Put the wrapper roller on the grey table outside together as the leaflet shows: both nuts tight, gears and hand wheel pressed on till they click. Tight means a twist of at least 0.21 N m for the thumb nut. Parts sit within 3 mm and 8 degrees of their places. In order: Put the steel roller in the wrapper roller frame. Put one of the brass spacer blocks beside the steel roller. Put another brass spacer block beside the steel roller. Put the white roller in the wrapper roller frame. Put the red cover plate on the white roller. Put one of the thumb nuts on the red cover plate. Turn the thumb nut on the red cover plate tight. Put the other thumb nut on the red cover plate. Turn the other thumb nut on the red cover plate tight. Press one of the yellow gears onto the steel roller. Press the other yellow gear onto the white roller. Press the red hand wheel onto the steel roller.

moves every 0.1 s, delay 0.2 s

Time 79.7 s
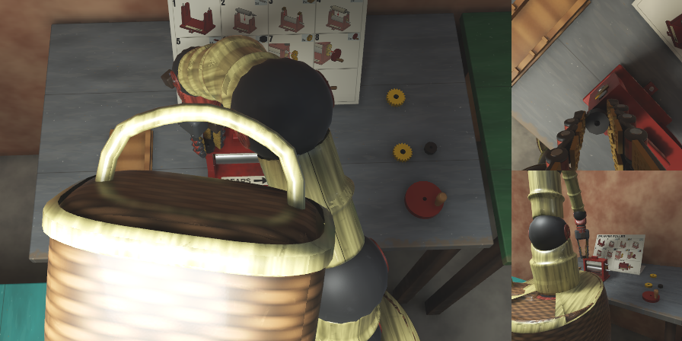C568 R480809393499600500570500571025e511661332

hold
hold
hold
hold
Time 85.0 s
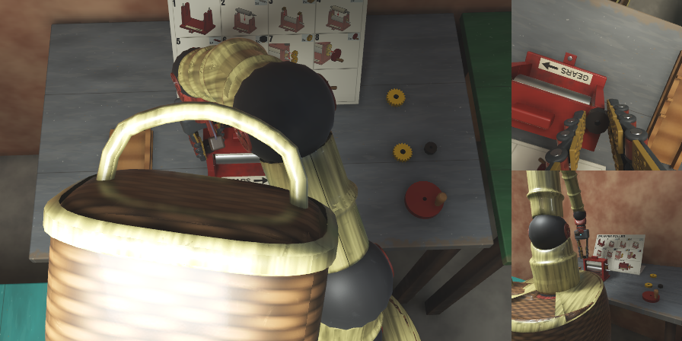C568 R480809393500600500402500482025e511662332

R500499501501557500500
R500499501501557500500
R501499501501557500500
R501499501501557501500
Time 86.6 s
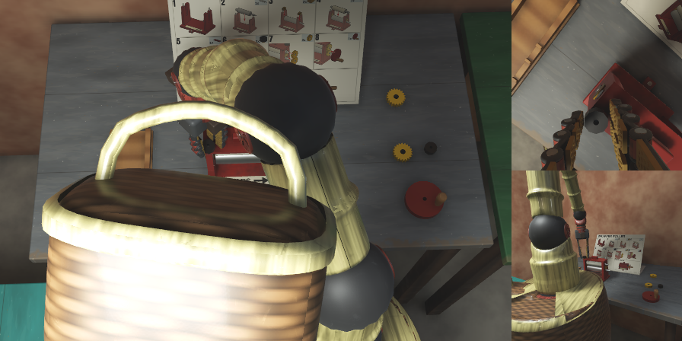C568 R480809393499600501573500569035e512662331

hold
R501501499500477500500
R501501499500453500500
R501500499500444500500
R501500499500443500500
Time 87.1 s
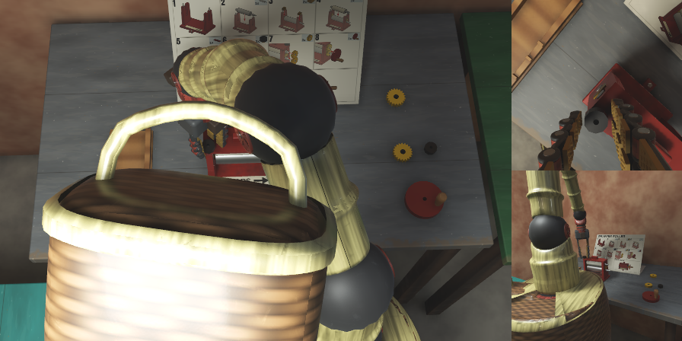C568 R480809393499600501555499583035e511662331

R501500500500443500500
R501501500500443500500
R501500499500443500500
R501500499500443500500
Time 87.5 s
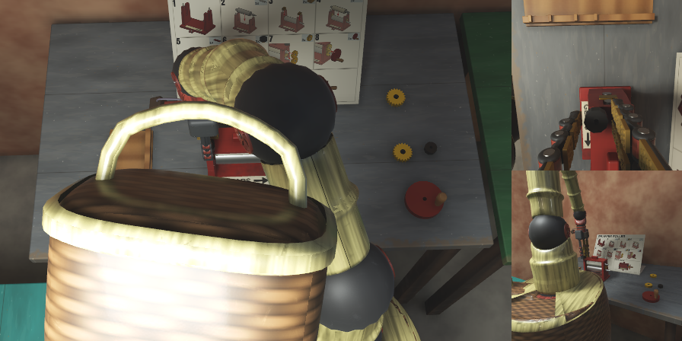C568 R480809393499600501475499597035e511662331

R501500499500443500500
R501501499500443500500
R501501499501443500500
R501500500501444500500
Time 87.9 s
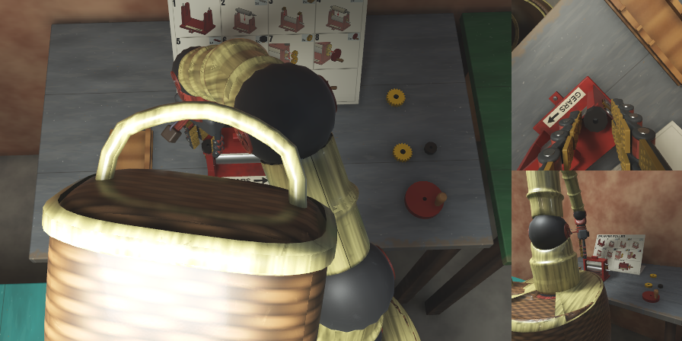C568 R480809393499600501411499546035e511662331

R501500499500444500500
R501500499500443500500
R501501500500443500500
R501500500500443500500
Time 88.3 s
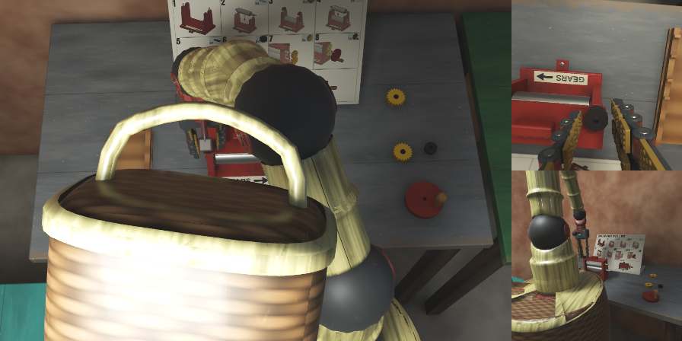C568 R480809393499600501406500465035e511662331

R501500499500443500500
R501500499501443500500
R501501499501443500500
R501500499500445500480
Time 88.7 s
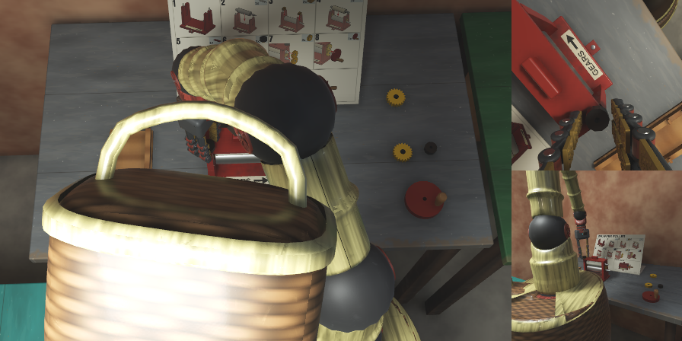C568 R480809393499600501463500407035e512662331

R501500500500455500500
R501500500500467500500
R501501499500482500500
R501500499500495500500
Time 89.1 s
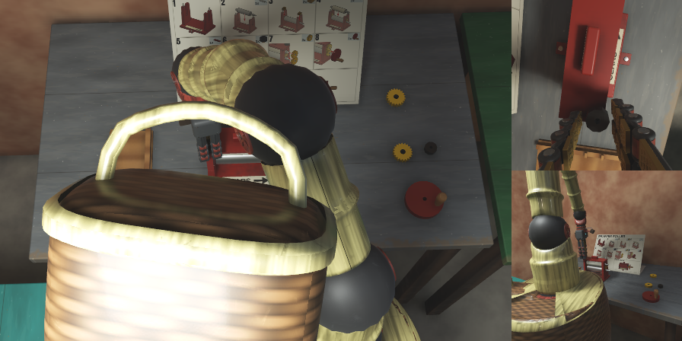C568 R480809393499600501534501406034e511662331

R501500500501508500500
R501500500501519500500
R501500500500534501500
R501500500500546501500
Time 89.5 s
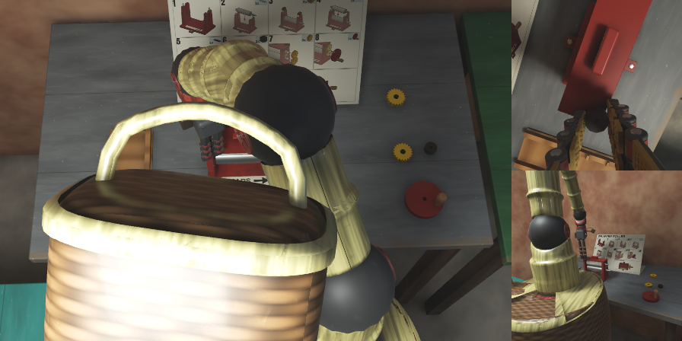C568 R480809393500600501536501407025e511662331

R501500500500552500500
R501500500500554500500
R501500500500554500500
R501500500500553500500
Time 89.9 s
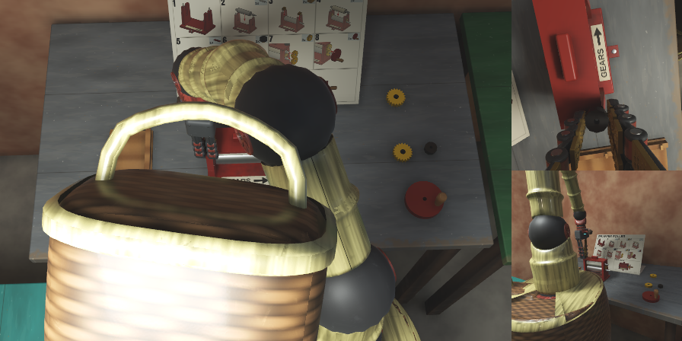C568 R480809393499600501471500404025e512662331

R501500500500553500500
R501500500500553500500
R501500500500553500500
R501500500500553500500
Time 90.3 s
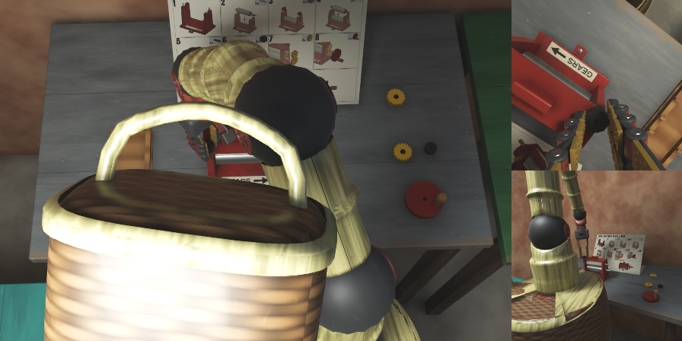C568 R480809393499600501417500445025e512662331

R501500500500553500500
R501500500500554500500
R501500500500554500500
R501500500500550500500
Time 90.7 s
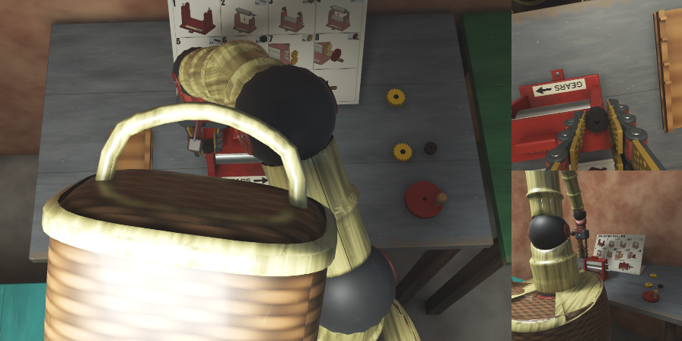C568 R480809393499600501404499529025e512662331

R501500500500532500500
R501500500500513500500
R501500500500504500500
hold
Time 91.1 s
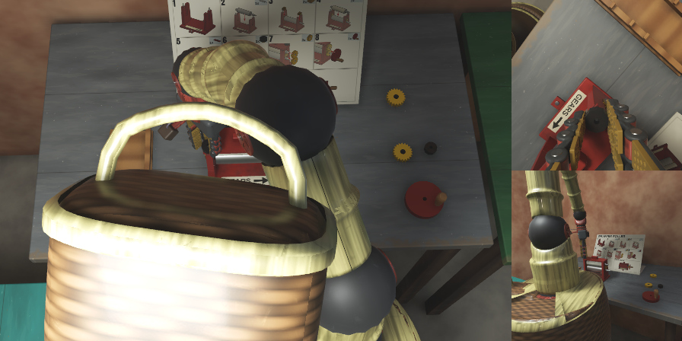C568 R480809393499600501434499575025e512662331

hold
R500500500500525500500
R500500500500544500500
R500500500500535500500
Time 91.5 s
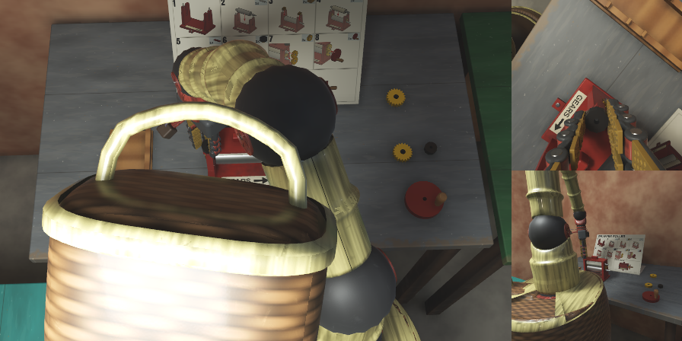C568 R480809393499600501437499578025e512662331

hold
hold
R500500501501501501500
hold
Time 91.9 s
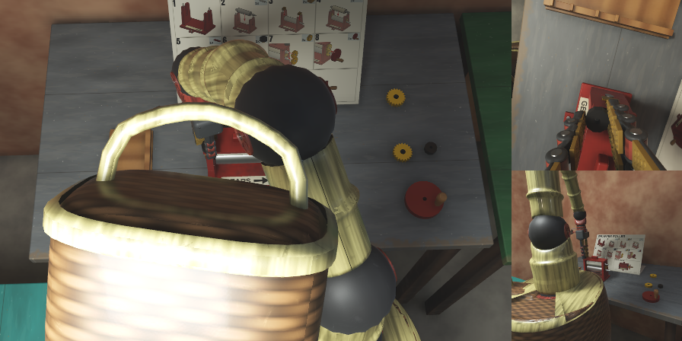C568 R480809393500600500471500596025e511663331

hold
R500500501501524500500
R500499501501543500511
R501499501501534501500
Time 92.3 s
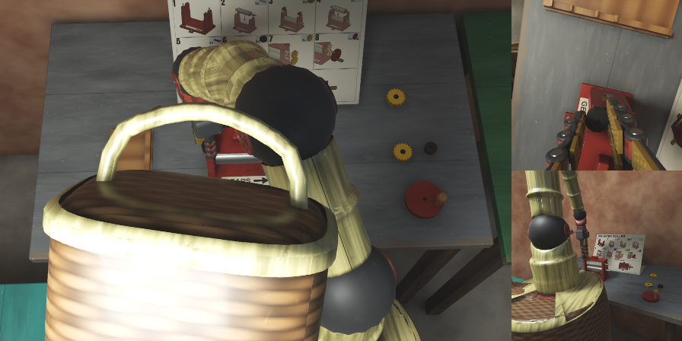C568 R480809393500600500475500597025e511662331

R501498501501514501500
hold
hold
hold
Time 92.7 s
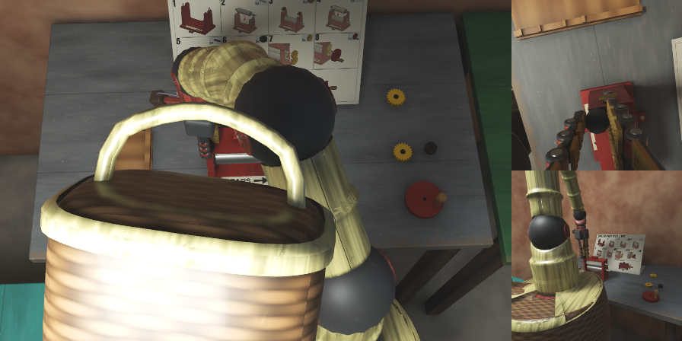C568 R479809393499600501514500599027e512662331

hold
hold
hold
hold
R501491499
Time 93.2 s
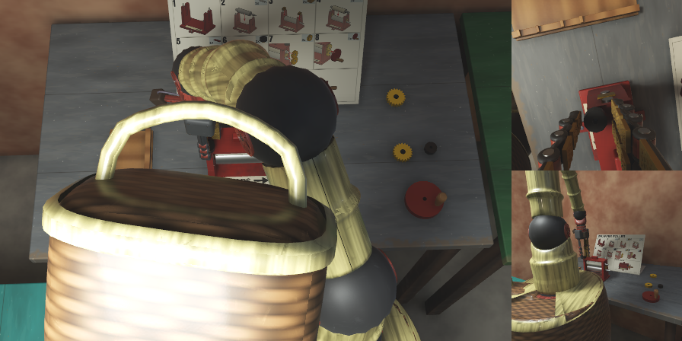C568 R480809393499600501514499599036e512662330

R504482499500498500506
R519476502500493500500
R537478504500488500500
R550486505500485500500
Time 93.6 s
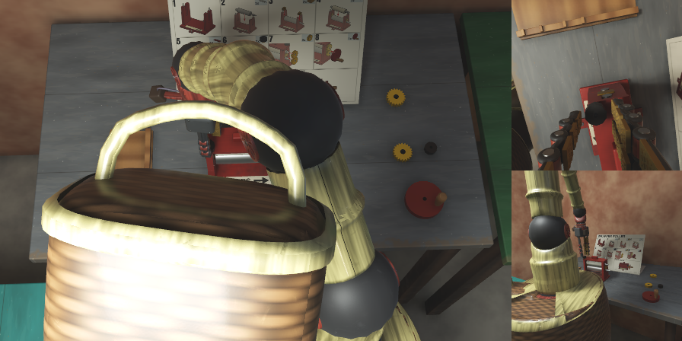C568 R483802393499600501509499600036e515659326

R556495506500483500500
R558500507500483499500
R559502506500483499500
R558504506500483499500
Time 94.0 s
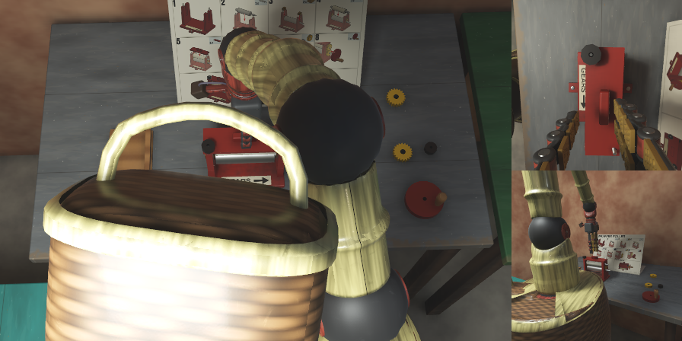C568 R505798396498600501486498599042e525656323

R558505506500484499500
R558506506500484498500
R558507506500483498500
R557509507500483499500
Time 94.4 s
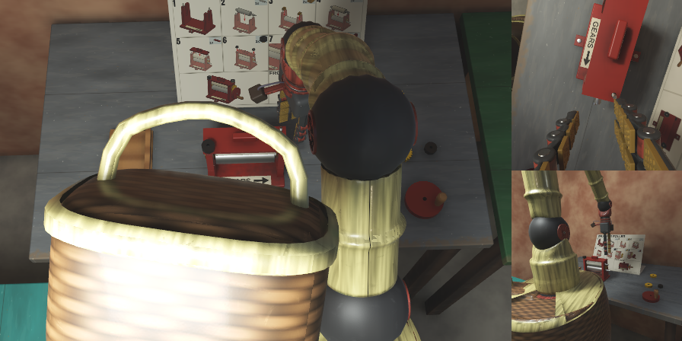C568 R526800398498600501465498594042e531657324

R557510507500483499500
R558511506500483499500
R557511506501483498500
R557513506501484498500
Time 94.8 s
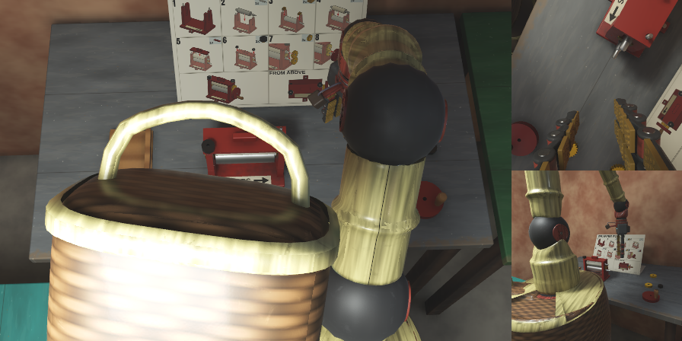C568 R554803402498600500441499580042e542660330

R556515507500484499500
R555517507500483499500
R555519507501483498500
R553523506501483498500
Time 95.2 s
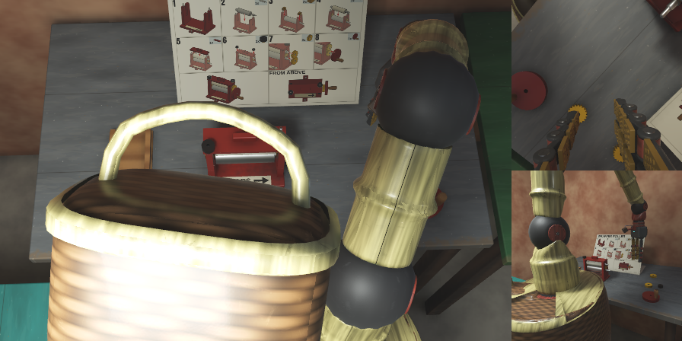C568 R577809404498600500423499564042e553665337

R550528505500483499500
R543536505500484499500
R535540504500485499500
R520536501501488498500
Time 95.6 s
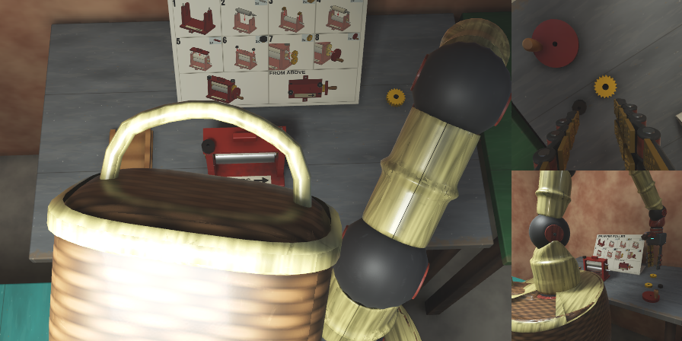C568 R599820407498600500410499544042e566674346

R508527500501491498500
R501514499
hold
hold
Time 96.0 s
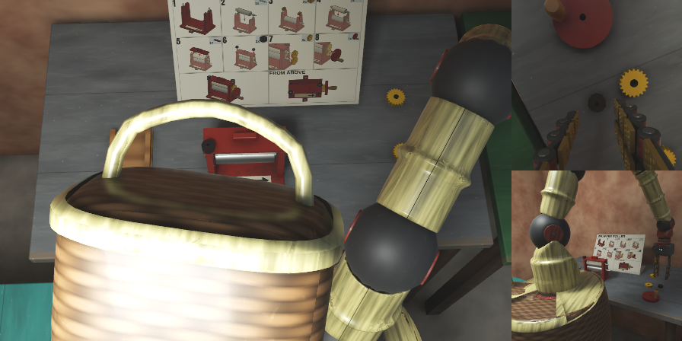C568 R604832407500600500405500531042e571682351

R499501499
hold
hold
R498500499
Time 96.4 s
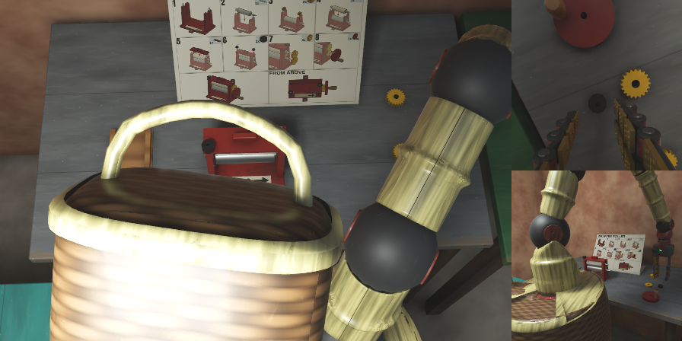C568 R604832408500600500405500531042e571682351

hold
R498500499
hold
hold
hold
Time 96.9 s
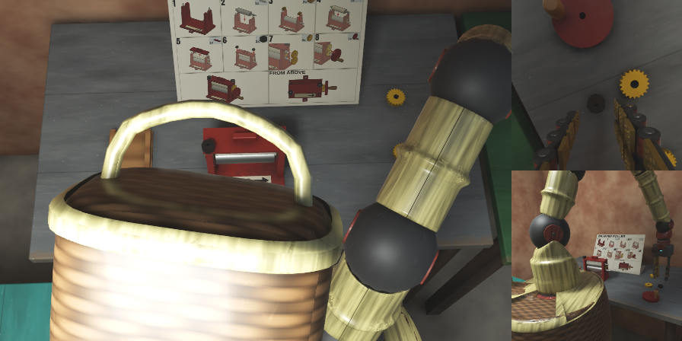C568 R604832408500600500405500531042e571681351

R499514497500501500500
R499527496500502500500
R499532496
R500525498501501500474
R499515498
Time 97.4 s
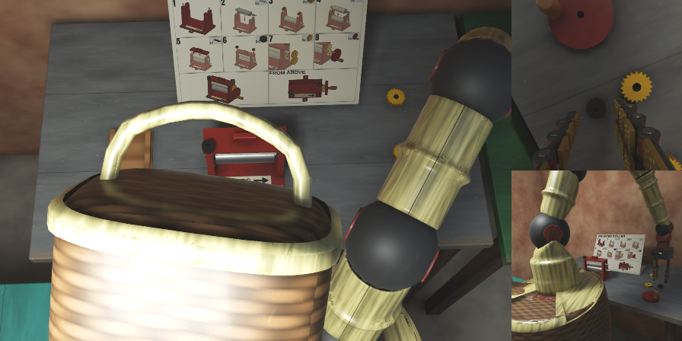C568 R604839407500600500406500533042e573687355

hold
R499501499
hold
hold
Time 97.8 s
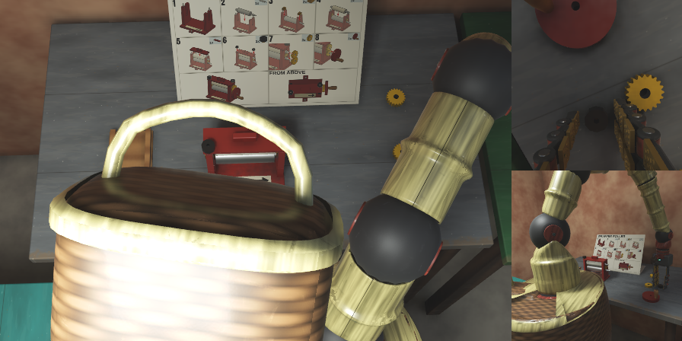C568 R604844407500600500406500533037e574689356

hold
hold
hold
R499492499500498500500
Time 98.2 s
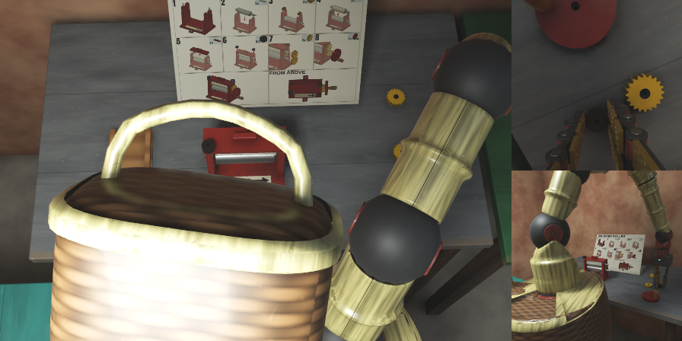C568 R604845407500600500406500533025e574689356

R496482499500495500500
R485471498500489500500
R473466497500484500500
R464466498500481500500
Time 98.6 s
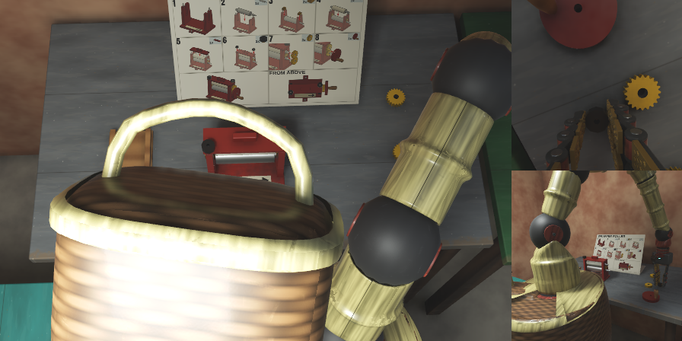C568 R603840407500600500404500528025e571684353

R459469498499480500500
R457471497499480501500
R456472497500480501500
R455473497500480501500
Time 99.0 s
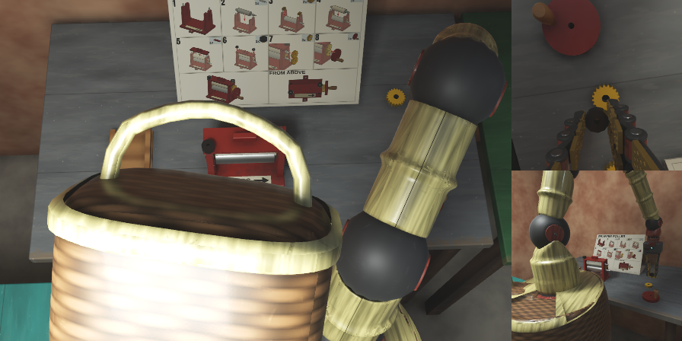C568 R589827406501600500400501505025e562676348

R455474497499480501500
R455475497499480501500
R454476497500479501500
R454477497500479501500
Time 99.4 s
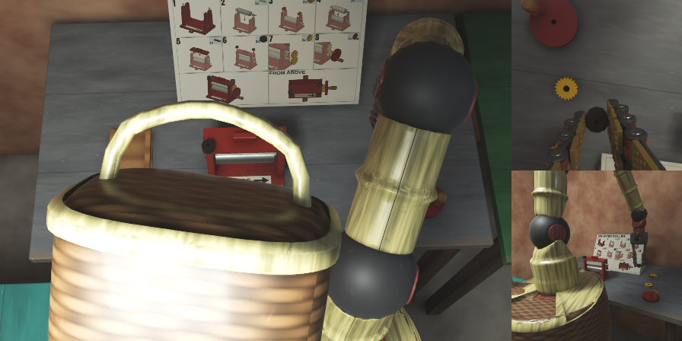C568 R568814405501600500404501472025e548665339

R454477497500480501500
R453478497499480501500
R453478497499480501500
R452480497500480501500
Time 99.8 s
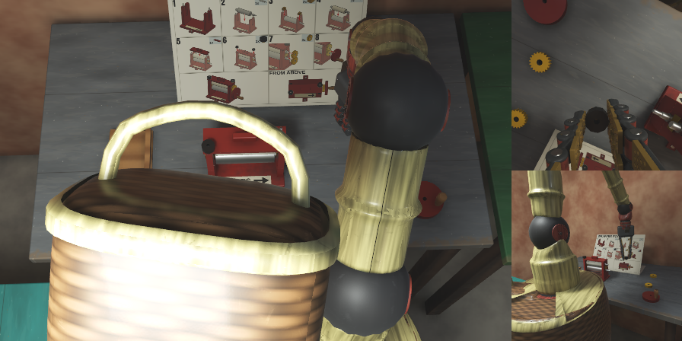C568 R549804405501600501416501445025e538660331

R452482497500480501500
R452486497499480501500
R454491498499481502500
R468502498500485502500
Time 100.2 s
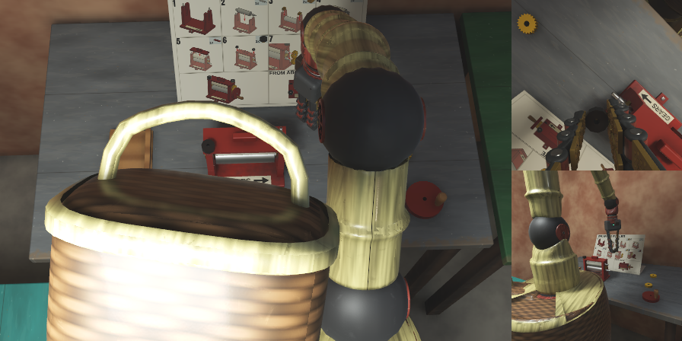C568 R528795404501600500436501423025e531657326

R484511499500490501500
R496510499500495501500
R499504500
hold
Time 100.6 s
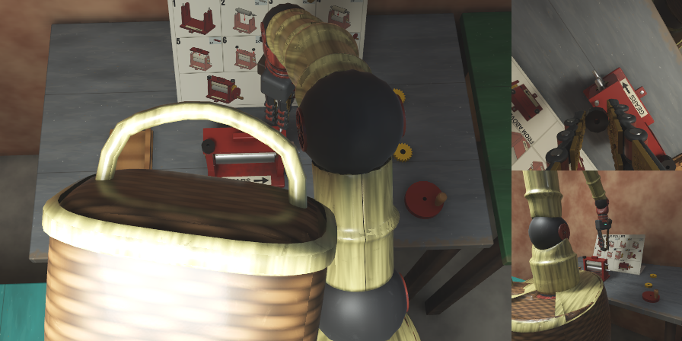C568 R517797403501600500452500412025e528658327

hold
R501501499
hold
R502501499
R502501499
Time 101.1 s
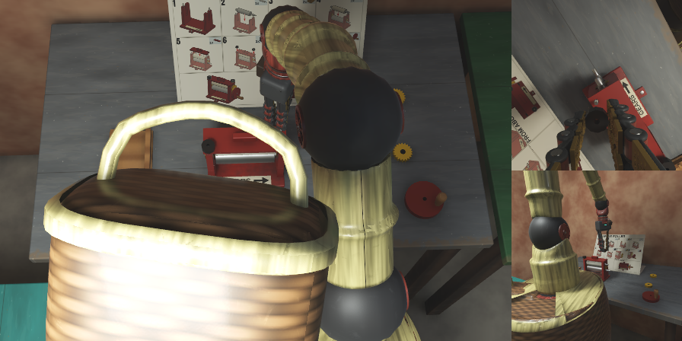C568 R517797404500600500453500412025e528658327

hold
hold
hold
R501511498
R502521498
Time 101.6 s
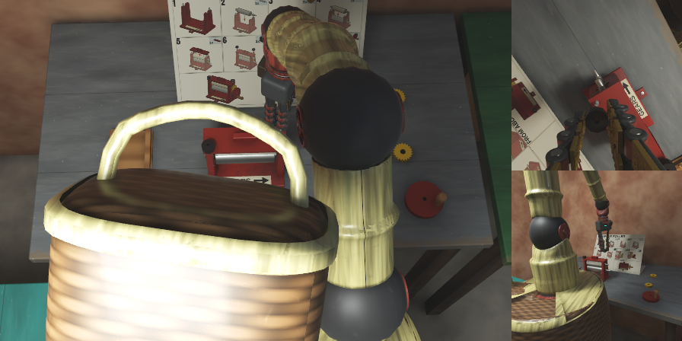C568 R517797403500600500452500412025e528658327

R502523498501500499500
R501517500
R500515498
R500515499
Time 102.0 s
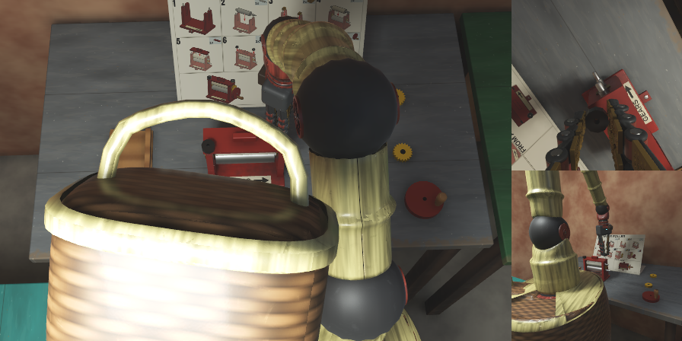C568 R517805403501600501452501412025e527661332

R501510499
hold
hold
R500504499500523500500
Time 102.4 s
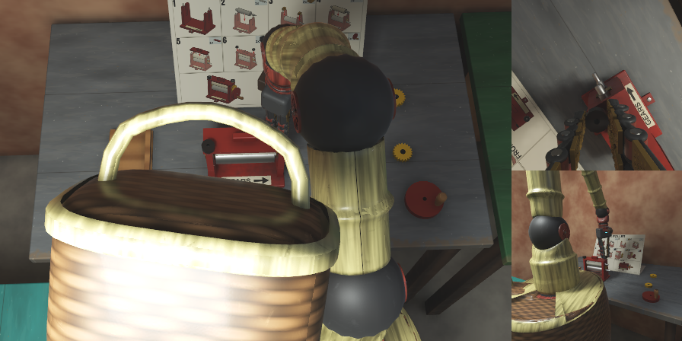C568 R517808403501600501452501412025e527662334

R500504499500546500500
R500504499501555500500
R500504499501556500500
R500504500501557500500
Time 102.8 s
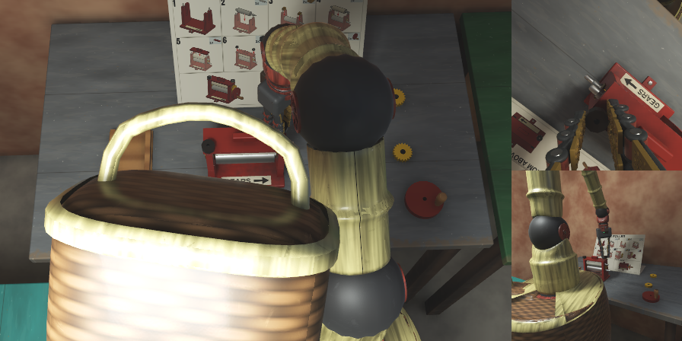C568 R517808403501600500415501447025e527662334

R500504500501557500500
R501504500501556500500
R501504500501556500500
R501504500501557500500
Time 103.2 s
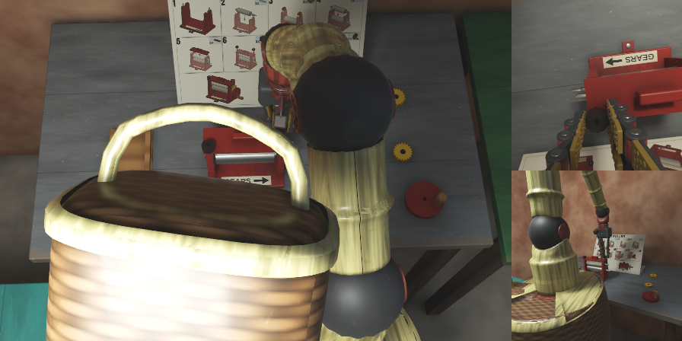C568 R517808403500600500404500526025e527662334

R501504500501557499500
R501504500501557499500
R501504499501556499500
R501504499501556499500
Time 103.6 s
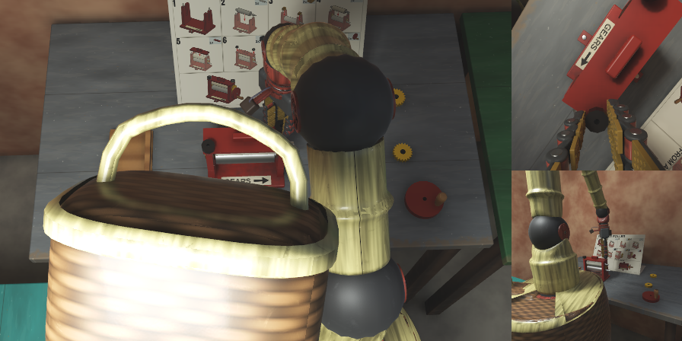C568 R517808403500600500454500589025e527662334

R501504499501557499500
R501504499501557500500
R501504499501557500500
R501504499501557500500
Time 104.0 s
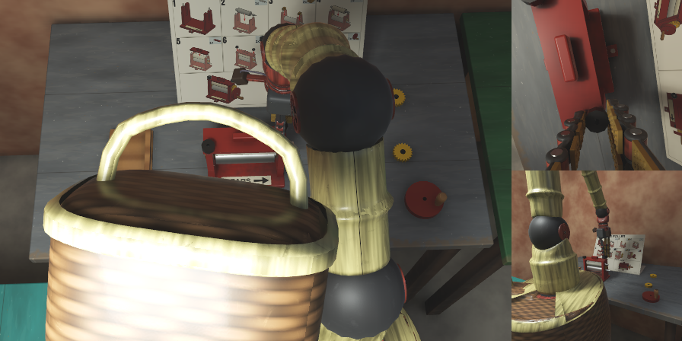C568 R517808403500600500534500594025e527662334

R501504499501553500510
R501504499501537499500
R501504499501519499500
R501504498501508500500
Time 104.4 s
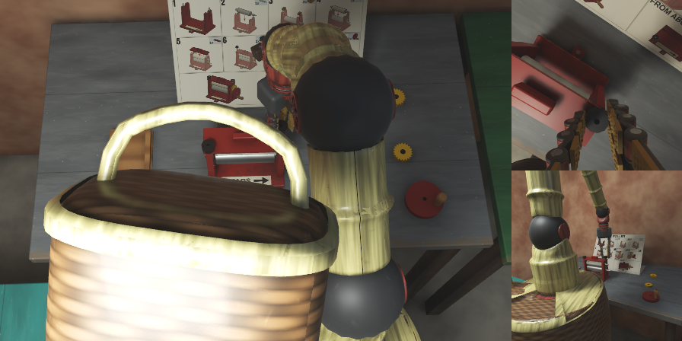C568 R517808403500600500587500550025e527662334

hold
R501499499
hold
hold
